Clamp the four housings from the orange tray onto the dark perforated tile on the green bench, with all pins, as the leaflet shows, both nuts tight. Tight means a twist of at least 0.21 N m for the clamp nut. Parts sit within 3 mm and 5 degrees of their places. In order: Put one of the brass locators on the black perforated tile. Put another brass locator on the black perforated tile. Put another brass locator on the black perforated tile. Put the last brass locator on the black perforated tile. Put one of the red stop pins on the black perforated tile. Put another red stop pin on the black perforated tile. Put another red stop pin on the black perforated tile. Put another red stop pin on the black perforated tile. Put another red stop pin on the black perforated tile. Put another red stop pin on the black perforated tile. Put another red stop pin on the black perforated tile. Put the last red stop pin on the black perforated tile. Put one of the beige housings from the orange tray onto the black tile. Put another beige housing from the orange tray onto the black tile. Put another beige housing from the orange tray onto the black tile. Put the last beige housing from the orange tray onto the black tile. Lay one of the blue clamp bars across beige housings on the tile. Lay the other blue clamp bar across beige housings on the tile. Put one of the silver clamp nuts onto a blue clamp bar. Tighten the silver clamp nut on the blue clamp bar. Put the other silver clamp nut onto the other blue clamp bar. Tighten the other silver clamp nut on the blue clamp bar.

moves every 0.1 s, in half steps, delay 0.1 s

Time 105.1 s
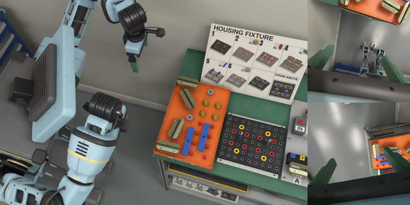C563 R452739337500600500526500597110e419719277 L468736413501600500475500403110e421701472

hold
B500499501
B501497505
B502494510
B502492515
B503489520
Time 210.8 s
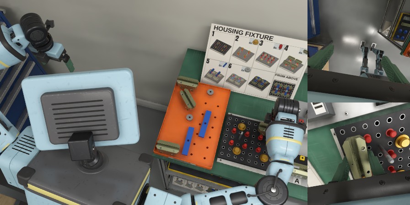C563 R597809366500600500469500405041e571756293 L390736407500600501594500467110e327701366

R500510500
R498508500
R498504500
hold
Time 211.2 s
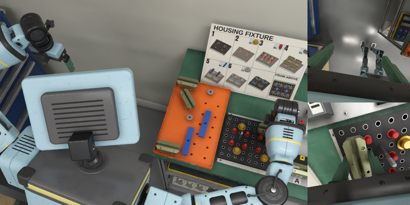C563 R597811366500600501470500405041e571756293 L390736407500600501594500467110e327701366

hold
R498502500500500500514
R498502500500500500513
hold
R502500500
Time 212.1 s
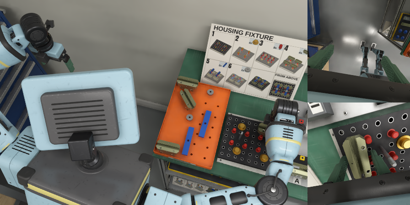C563 R596809366500600500470500405054e571755293 L390736407500600501594500467110e327701366

R496436499
R480444497
R460462495
R437482489e503492474
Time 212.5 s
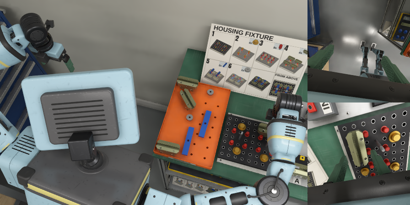C563 R593797365500600501470501405054e571753292 L390736407500600501594500467110e327701366

R415496487e504496468
R399502484500498502500e504498472
R391504483
R387502483
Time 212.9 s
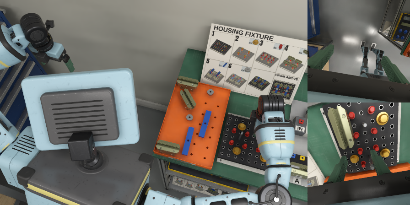C563 R574796363500600501470501404054e572752286 L390736407500600501594500467110e327701366

R383504482
R383502482500498502500
R383502482
R385502482e499490526
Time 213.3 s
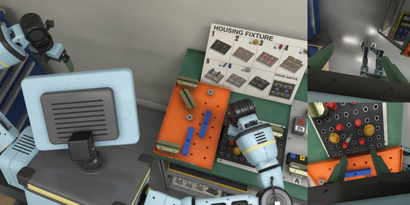C563 R549796359500600501471501404054e572752286 L390736407500600501594500467110e327701366

R385504482498500502503e495488538
R383504482498498502500e494488548
R385502484e488488557
R383502484e485486567
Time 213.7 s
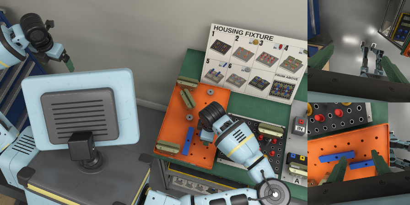C563 R524797355501600500472500404057e570750296 L390736407500600501594500467110e327701366

R385504482e478484576
R393502484500498502500e472482575
R403504485
R423514488
